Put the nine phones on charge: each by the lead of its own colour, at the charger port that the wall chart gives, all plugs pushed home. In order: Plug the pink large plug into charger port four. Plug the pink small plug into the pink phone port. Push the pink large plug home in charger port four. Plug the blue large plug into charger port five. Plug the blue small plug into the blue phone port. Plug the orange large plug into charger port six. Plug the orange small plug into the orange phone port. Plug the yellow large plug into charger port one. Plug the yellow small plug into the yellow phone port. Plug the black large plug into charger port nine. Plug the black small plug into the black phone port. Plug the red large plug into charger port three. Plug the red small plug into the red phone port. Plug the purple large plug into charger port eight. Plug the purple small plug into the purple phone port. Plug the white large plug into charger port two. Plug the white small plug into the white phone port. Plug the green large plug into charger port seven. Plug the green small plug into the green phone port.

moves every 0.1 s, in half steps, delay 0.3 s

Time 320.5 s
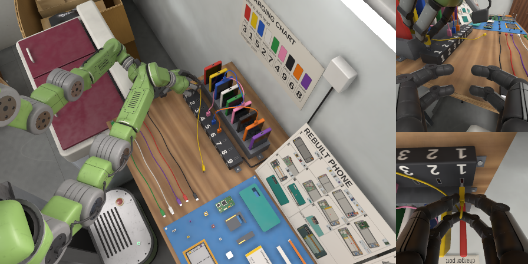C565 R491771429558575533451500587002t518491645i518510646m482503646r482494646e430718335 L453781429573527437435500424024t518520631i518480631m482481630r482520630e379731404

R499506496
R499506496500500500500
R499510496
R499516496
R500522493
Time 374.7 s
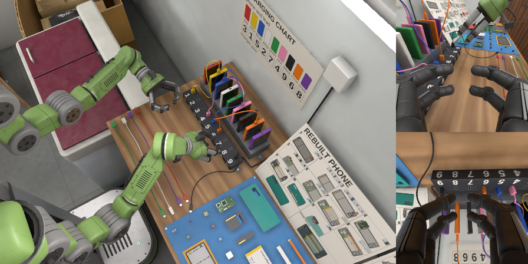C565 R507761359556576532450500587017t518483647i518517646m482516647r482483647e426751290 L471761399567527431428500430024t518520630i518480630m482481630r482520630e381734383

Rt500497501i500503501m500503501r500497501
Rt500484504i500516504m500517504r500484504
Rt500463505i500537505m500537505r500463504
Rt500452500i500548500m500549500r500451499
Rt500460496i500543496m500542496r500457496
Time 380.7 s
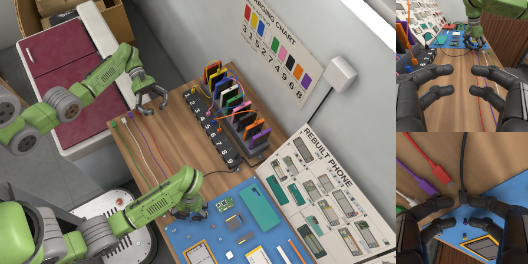C565 R486792304498597478600500490018t518482631i518517630m482517631r482483631e422735278 L457760393548527417413500450024t518520630i518480630m482480630r482520630e381730384

Ri500502502 Lt500504505i500496505m500495505r500504505
Lt500517513i500482514m500481514r500519514
Lt500537517i500462517m500461517r500539517
Lt500544512i500458512m500457512r500543512
Ri500503502 Lt500532504i500464503m500464503r500536503
Lt500520498i500480498m500480498r500520498
Ri500503503 Li500491498r500509498
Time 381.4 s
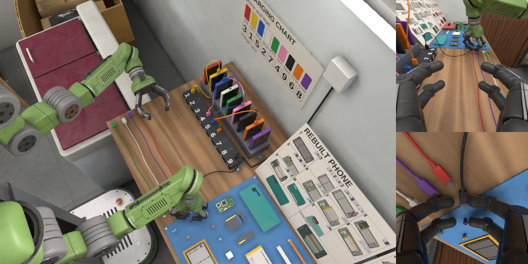C565 R486792304498598478600500490018t518482631i518517630m482517631r482483631e422735278 L457760393548527417413500450092t519554648i518446648m482446648r482554648e381730384

hold
hold
Rt500502500i500501502m500498500r500502500 L504494489508506497500t500497500i500501500m500502500r500498500
Rt500505500i500496501m500495500r500505500 L511488482517510492500t500488500i500507500m500508500r500492500
Rm500495500 L517484480523510488500t500487500i500512500m500512500r500488500
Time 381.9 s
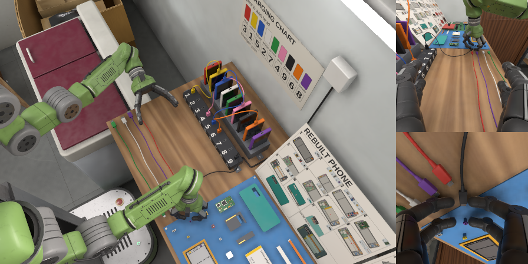C565 R486792304498598478600500491018t518482631i518517630m482517631r482483631e422735278 L457760393548527417413500450126t519574646i518426647m482427647r482574647e381730384

Rt500504500i500495500m500495500r500505500 L520484480526510485500t500489500i500511500m500512500r500489500
Rt500503500i500495500m500495500r500505500 L523480480531510481500t500493500i500510500m500511500r500489500
Rt500498500i500501501m500495500r500505500 L523476480537510479500t500495500i500510500m500511500r500489500
Rm500495500r500505500 L524474482539510478500t500496500i500511500m500511500r500489500
Rm500495500r500505500 L524472482539510478500t500495500i500510500m500511500r500489500
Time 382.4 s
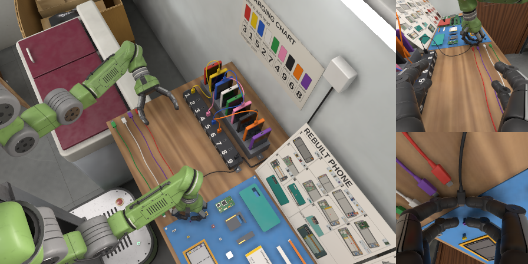C565 R487792304498597478600500490009t518487631i518512630m482510631r482489631e422735278 L462756388545541421411523462101t519558647i518441647m482443647r482558647e382730381

Rt500502499i500498499m500499499r500501499 L526474481539510478500t500494500i500511500m500512500r500489500
R499500498t500506498i500494498m500496497r500504497 L526474481540508477500t500492500i500511500m500512500r500489500
R499492498t500508496i500490495m500492494r500508494 L527474482540508477500t500492500i500511500m500512500r500488500
R497480500 L525476484540508477500t500491500i500511500m500512500r500488500
R500466503t500507497i500490496m500492496r500508496 L522476486540508477500t500492500i500512500m500512500r500488500
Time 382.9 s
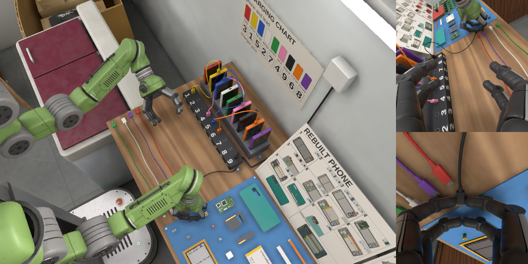C565 R486792304497597478600500490009t518487630i518511630m482507630r482493630e422735278 L469750384548558434415549481078t519550647i518456647m482458647r482543647e382731376

R502456509503498500500 L519474486539508478500t500492500i500512500m500512500r500488500
R511452532512492503500 L518474487539508478500t500489500i500513500m500512500r500488500
R523454558524486505500i500490495 L516476488540508477500t500488500i500508500m500506500r500494500
R533456580530482507500 L515478486540508477500t500488500i500506500m500505500r500494500
R537456592535480506500 L515476486539508478500t500488500i500504500
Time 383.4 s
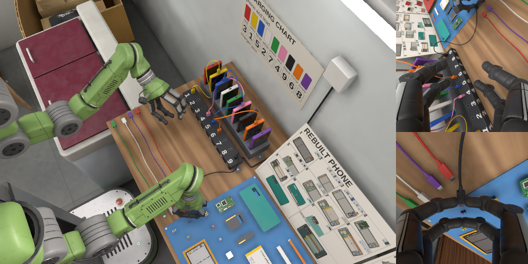C565 R487783307497598481600502493007t518488631i518511631m482506630r482494630e424731279 L476744381556568453427567510048t519537647i518472647m482475647r482526647e382734371

R539456598538478507500 L515476486539508478500t500497499i500507498m500507498r500493498
R539456598539476508500 L512476486539508478500t500498500i500502500m500501500r500499500
R538456597540476507500 L510478487539510478500t500498499i500502499m500501499r500498499
R532456596540476507500 L512480486539510478500t500493499i500506498m500505498r500494498
R519456591543476507500 L513484488536508481500t500499500i500499500m500498500r500501500
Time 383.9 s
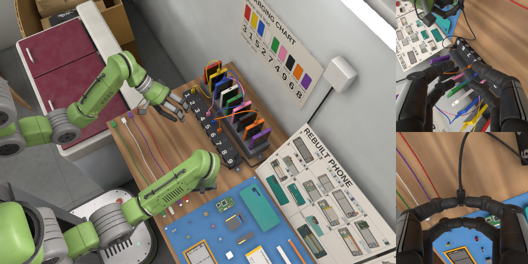C565 R497772332491599511599508514007t518488631i518511631m482506630r482494630e437724287 L480738378568569474443571541027t519524646i518481646m482482646r482518646e380738366

R505454586544474509500 L514490489532508483500t500499500i500502500m500501500r500499500
R494452582546474508500 L514496492525506486500t500501501i500496502m500496502r500504502
R486454578543476507500 L512500493517504490500i500498501r500503501
R486464561535480506500 L510506497511502494500
R490474540525486504500 L509510498i500499500m500499500
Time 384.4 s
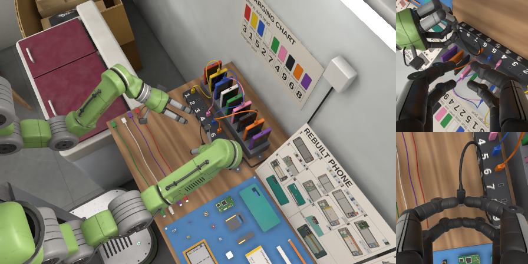C565 R501758360475585546591504541007t518488631i518511631m482506630r482494630e449718293 L485735376578562490459562567023t519520646i518482647m482482646r482518646e379742362

R494488519514494502500i500490493 L504506499502500499500
R496494505
Re507518502
hold
hold
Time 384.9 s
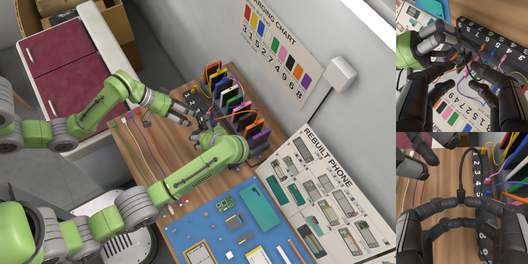C565 R499754368469577555587500549007t518488631i518511631m482506630r482494630e452717295 L487736376579561491461560570024t519520647i518480647m482480647r482520647e379744362

R497500500501500502500
hold
L498498501
hold
hold
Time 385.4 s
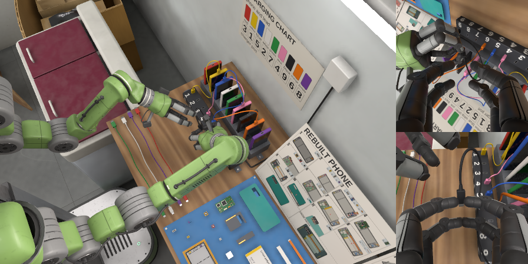C565 R499754368468577556587500549007t518488631i518511631m482506630r482494630e453718295 L487736376579561491461560570024t519520647i518480647m482480647r482520647e379744362

L497500500
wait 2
L504506502492496499500
Re504508502 L510516503482494499500e501500502
L521526502480492497500
L530530500483494498500
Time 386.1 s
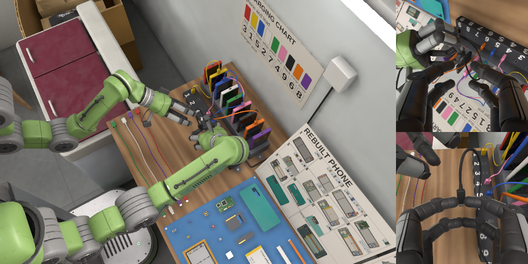C565 R499754368468577556587500549007t518488631i518511631m482506630r482494630e452718295 L487737376579561491460562568024t519520647i518480647m482480647r482520647e379744362

L530526497492496499500
L525520496497498500500
L519514496
L514510495
L506506498
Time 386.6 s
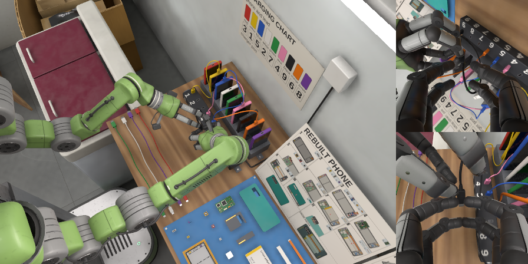C565 R499754368468577556587500549007t518488631i518511631m482506630r482494630e453719295 L495744376580559487458570558024t519520647i518480647m482480647r482520647e381744363

hold
L497498500
hold
hold
hold
Lt500495500i500506500m500505500r500495500
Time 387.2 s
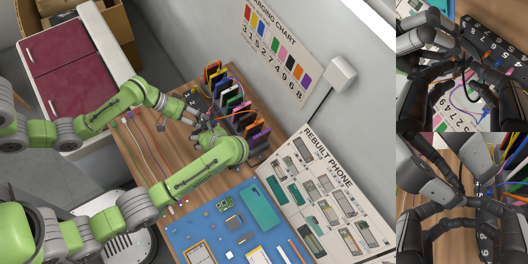C565 R499754368468577556587500549007t518488631i518511631m482506630r482494630e453719295 L497746376580559487458570558024t519520647i518480647m482480647r482520647e382745363

hold
Lt500495500m500505500r500495500
Lt500495500i500506500m500505500r500495500
Rt500505497i500489493 Lt500495500i500506500m500505500r500495500
Lt500495500i500506500m500505500r500495500
Lt500495500i500506500m500505500r500495500
Lt500500499i500507499m500505500r500495500
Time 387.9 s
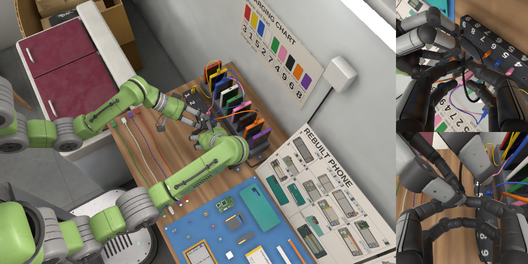C565 R499754368468577556587500549007t518488631i518511631m482506630r482494630e453719295 L497746376580559487458570558010t519513647i518487647m482486647r482514647e382745363

Lt500500499i500503499m500505500r500495500
Lt500492497i500511495m500507497r500493497
Lt500479490i500526485m500523486r500477486
R499498498 Lt500469482i500539472m500536473r500464473
Lt500467479i500543466m500538469r500462469
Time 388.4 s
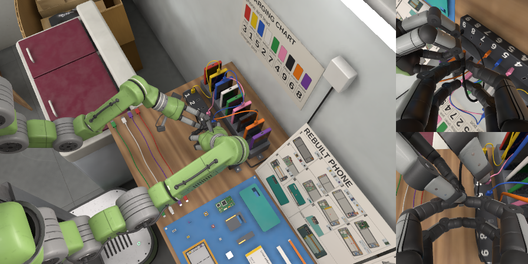C565 R499754368468577556587500549007t518488631i518511631m482506630r482494630e453719295 L497745376580559487458570558006t519513647i518491648m482493647r482507647e382745363

Lt500469480i500543467m500538471r500462471
Lm500537471r500463471
hold
hold
hold
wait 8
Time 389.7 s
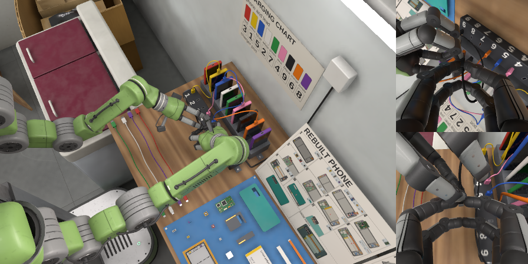C565 R499754368468576556587500549007t518488631i518510630m482506630r482494630e453719295 L497746376580559487458570558001t519509646i518492647m482495645r482505645e382745363

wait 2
Rt500503499i500494497m500496498r500504498
Rt500501500i500499500m500499500r500501500
Rt500499500i500501500m500501500r500499500
Rt500498500i500502500m500502500r500498500
Rt500497500i500503500m500502500r500498500
Rt500497500i500504500m500503500r500497500
Rt500492500i500508500m500511500r500489500
Rt500495499m500511500r500489500
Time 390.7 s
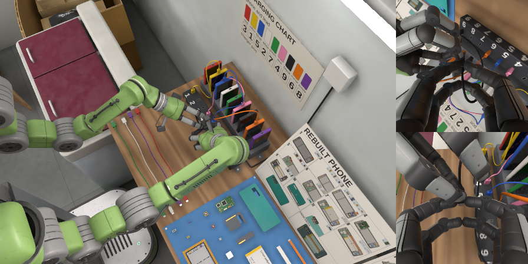C565 R499754368468577556587500549010t518486631i518512631m482508630r482492630e453719295 L497745376580559487458570558001t519509646i518492647m482495645r482505645e382745363

hold
hold
hold
Rm500501500
hold
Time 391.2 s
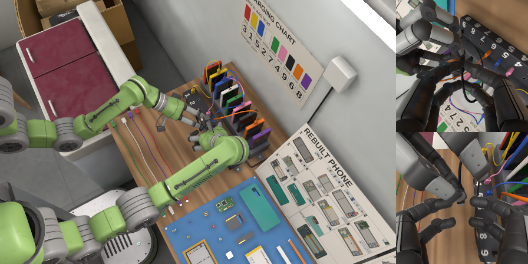C565 R499754368468577556587500549024t518480630i518520631m482519630r482481630e453719295 L497746376580559487458570558001t519509646i518492647m482495645r482505645e382745363

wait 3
R498492491
R502478476
R508460454
R513438430
R517430420 L504496499504500502500
R521434422504502502500 L514494499511500504500
R522456443508506504500 L533490500522502509500
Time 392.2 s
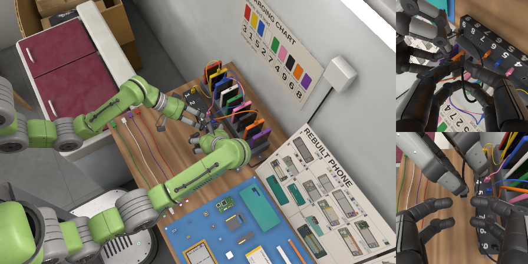C565 R501748361469577556587500549024t518480630i518520631m482520630r482481630e453716291 L497746376580559487458570558001t519509646i518492647m482495645r482505645e382745363

R522488473514508505500 L551486501532504513500
R522508496518512507500 L564482502538502517500
R521516504520514507500 L567480502542502519500
R520520507522514506500 L566480501544502519500
R520522510523514508500 L564480502544504519500
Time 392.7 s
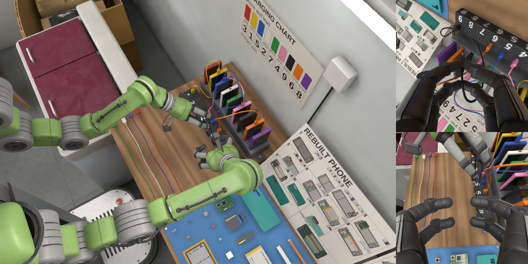C565 R507738347470570565590498543024t518480630i518520631m482520630r482481630e454712284 L507743377574568500454551572001t519509646i518492647m482495645r482505645e395739363

R518524511525516506500 L564480502542502519500
R518524514525516506500 L564480502540502517500
R518526514523516508500 L562484509532502513500
R519524516523516508500 L558492517522502509500
R519524516522516506500 L552498526
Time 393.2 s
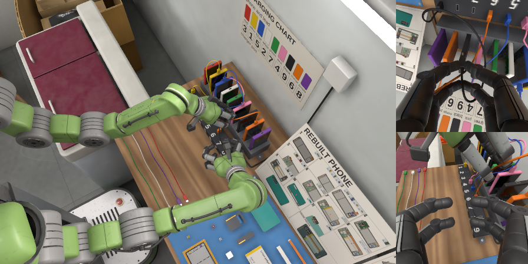C565 R513743350475554580595497531024t518480630i518520631m482520630r482481630e454721281 L524739378562575523450515585001t519509646i518492647m482495645r482505645e417724358

R518524514522516506500 L550500530504500499500
R515522514521516504500 L540502527
R511518512518512504500 L527500520
R509514508515510504500 L514502512
R506512505511508504500 L505504506
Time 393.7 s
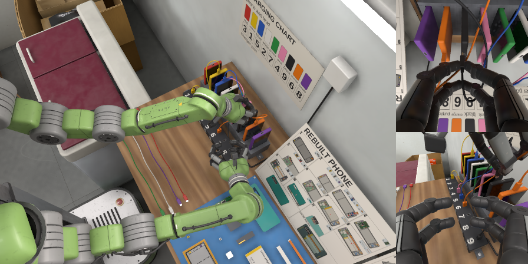C565 R519749354484535592598499517024t518480630i518520631m482520630r482481630e453728280 L539738383558575533451500587001t519509646i518492647m482495645r482505645e429713359

R502508503507506502500 L497508502
hold
hold
hold
hold
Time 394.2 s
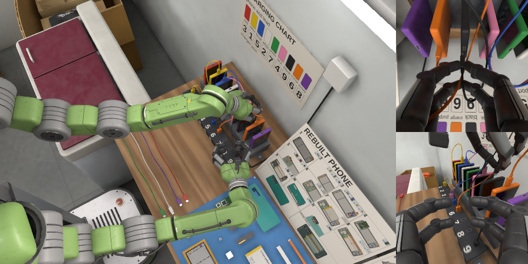C565 R522753356490524597600500510024t518480630i518520631m482520630r482481630e452731279 L543740385558574533451500587001t519509646i518492647m482495645r482505645e431711360

R498498501
hold
hold
hold
L495500504498508501500
L494504505497516502500
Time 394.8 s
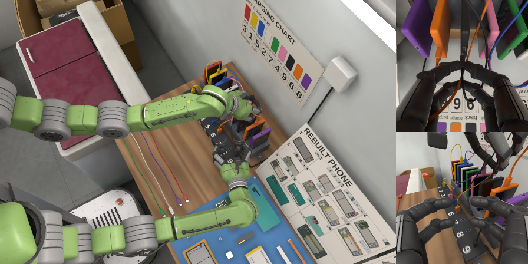C565 R522753356490524596600500510024t518480630i518520631m482520630r482481630e453731279 L543740386558574533451500587001t519509646i518492647m482495645r482505645e431711360

L494506505496514501500
L495506504497508500500
L497506502
L497508500
L497510500
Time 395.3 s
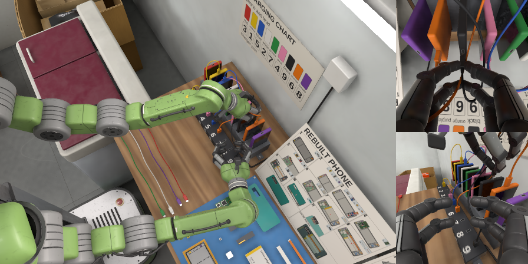C565 R522753356490525596600500510024t518480630i518520631m482520630r482481630e452731279 L542741386560575526459502591001t519509646i518492647m482495645r482505645e429713362

L496514501
L494518502
L495522504
L495528504
L497532502
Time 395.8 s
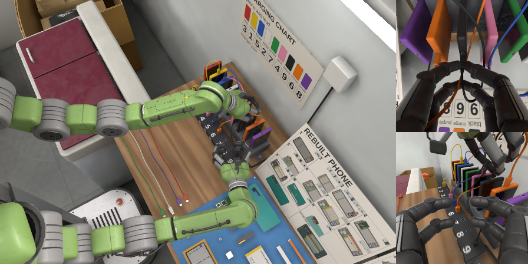C565 R522752356491524597600500510024t518480630i518520631m482520630r482481630e453731279 L542743386561575526459502591001t518508646i518492647m482495645r482505645e429714362

hold
L498524504
hold
hold
L496514501i500543468m500537472r500464472
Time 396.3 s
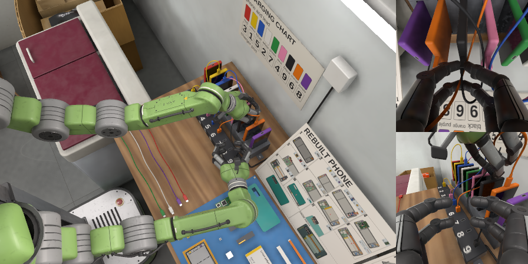C565 R522752356491524596600500510024t518480630i518520631m482520630r482481630e453731279 L542744386561575526459502591001t518508646i518491647m482495645r482505645e429714362

L496504501t500479488i500533478m500527482r500473482
L497500500501494502500t500495496i500511493m500506495r500494495
L498498497501490502500t500507500i500494499m500490501r500510501
L492498496501492502500t501508501i500491500m500488502r500512502
L485498494500496503500t501508502i500490501
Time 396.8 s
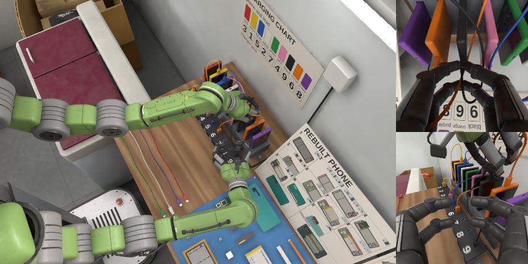C565 R522753356490525596600500510024t518480630i518520631m482520630r482481630e453731279 L542744386560575527458502591002t518509646i518491646m482495645r482505645e429714362

L480498490499496506500i500493501
L476500488499494506500t500501500i500498500
L477502490499494506500i500501500
L484500495498496504500
L490498497
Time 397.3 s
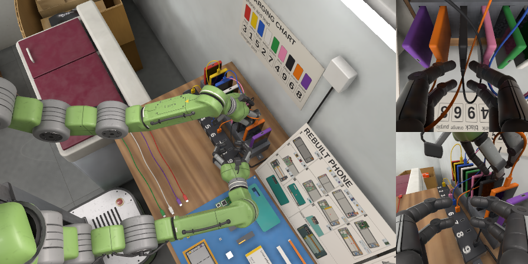C565 R522752356490524596600500510024t518480630i518520631m482520630r482481630e452731279 L539744384556578530452500588021t519518647i518482646m482484647r482517647e429714360

hold
hold
hold
R494496492503500500500e500492497 L493490498
R494496485 L486480495
R493496480504500499500 L477466490
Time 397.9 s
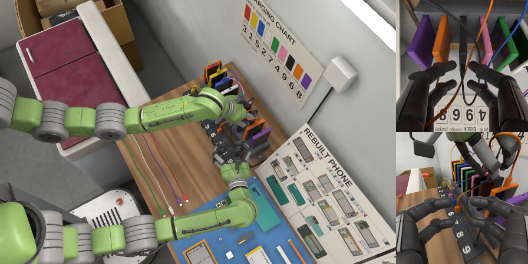C565 R522753356490525596600500510024t518480630i518520631m482520630r482481630e452731279 L537745383554579530451500587018t519517646i518483646m482483647r482517647e428714359

R493494480504500499500 L472460486
R492492476504502499500 L472452486
R491492469506502501500 L471454485
R491492462508500501500 L470452487
R490492460508500501500 L469454486
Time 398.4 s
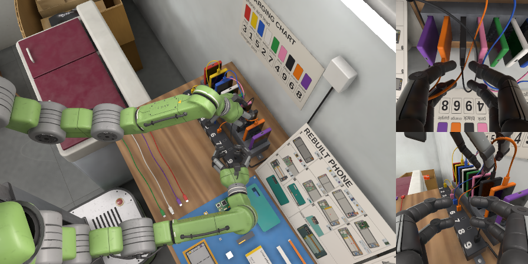C565 R521752351491521597600500509024t518480630i518520631m482520630r482481630e450731277 L532736380554579530451500587018t519517646i518483646m482483647r482517647e426713358

R491492462508500501500 L460460480
R492492466507500500500 L450468473
R492492473506500501500 L431484465
R493494480504500499500 L419500459
R492496483504500499500 L427512463
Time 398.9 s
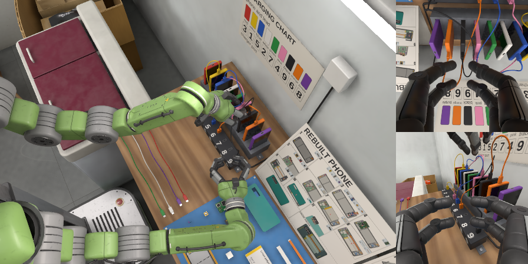C565 R520750341492514599600500508024t518480630i518520631m482520630r482481630e448732273 L523725375554579530451500587018t519517646i518483646m482483647r482517647e421714356

R492496483 L447514473
R497498490 L472510486
L489504496
hold
hold
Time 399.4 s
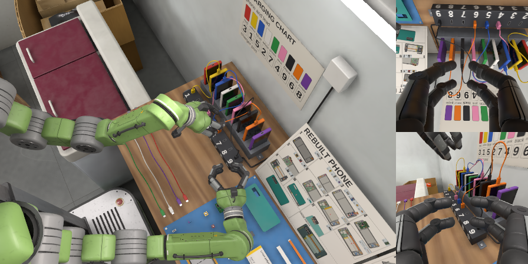C565 R519749336492511599600500508024t518480630i518520631m482520630r482481630e447733271 L508727366554578530451500587018t519517646i518483646m482483647r482517647e410721352

hold
hold
R494496502
R494496502
hold
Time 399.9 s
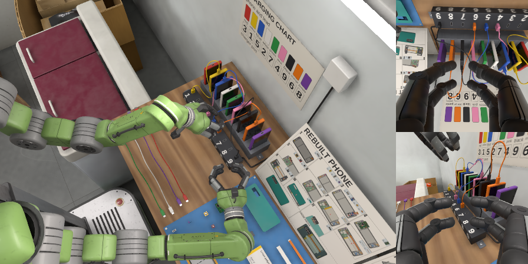C565 R519749336492511599600500508024t518480630i518520631m482520630r482481630e447733271 L508727366554579530451500587018t519517646i518483646m482483647r482517647e410721352

hold
hold
Lt500505502i500494502m500494502r500506502
Lt500522505i500478505m500477505r500522505
Lt500539504i500458503m500458503r500542503
Lt500548498i500451498m500451498r500549498
